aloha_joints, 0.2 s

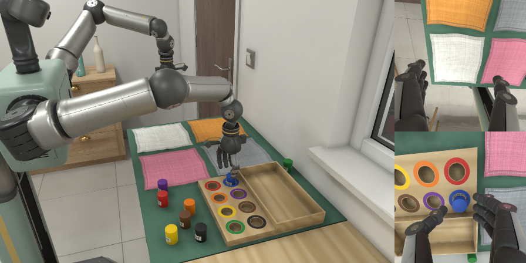R joints 106 9 -124 65 -67 27 58, 648 -102 84, 0 0 -100, 0 100 0, 49, tips 0 -35 145, 23 33 147, 0 33 147, -23 33 146. L joints -36 136 36 102 -71 32 -134, 520 356 227, 0 0 -100, 0 -100 0, 126, tips 0 76 145, 23 -74 147, 0 -74 147, -23 -74 147. Torso joints 677. Base. Camera 298 -966 721, 23 86 -46, 96 -27 -2
[-0.635, 2.374, 0.623, 1.784, -1.237, 0.562, -2.341, 1.00, 0.000, 0.076, 0.145, 0.023, -0.074, 0.147, 0.000, -0.074, 0.147, -0.023, -0.074, 0.147, 1.851, 0.148, -2.166, 1.141, -1.169, 0.474, 1.006, 0.39, 0.000, -0.035, 0.145, 0.023, 0.033, 0.147, 0.000, 0.033, 0.147, -0.023, 0.033, 0.146, 0.677, 0.000, 0.000, 0.000]

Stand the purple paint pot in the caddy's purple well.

[-0.635, 2.374, 0.623, 1.784, -1.238, 0.562, -2.341, 1.00, 0.000, 0.076, 0.145, 0.023, -0.074, 0.147, 0.000, -0.074, 0.147, -0.023, -0.074, 0.147, 1.890, 0.213, -2.116, 1.314, -1.184, 0.416, 1.048, 0.43, 0.000, -0.037, 0.145, 0.023, 0.035, 0.147, 0.000, 0.035, 0.147, -0.023, 0.035, 0.146, 0.677, 0.000, 0.000, 0.000]
